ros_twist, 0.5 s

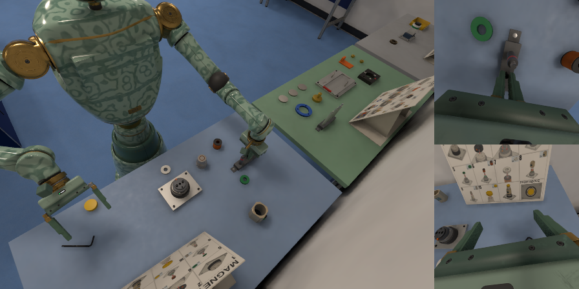R 516 -323 169, 81 12 -57, 15 -99 0, 110. L 591 288 46, 0 0 -100, -100 0 0, 9. Base. Camera 846 -204 855, -38 42 -82, 63 77 10

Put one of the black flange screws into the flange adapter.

right_twist: {linear: {x: 0.000, y: 0.000, z: 0.000}, angular: {x: 0.00, y: 0.00, z: 0.00}}
right_gripper: {position: 0.110}
left_twist: {linear: {x: -0.122, y: -0.124, z: 0.095}, angular: {x: 0.00, y: -0.03, z: -0.30}}
left_gripper: {position: 0.000}
cmd_vel: {linear: {x: 0.000, y: 0.000}, angular: {z: 0.000}}
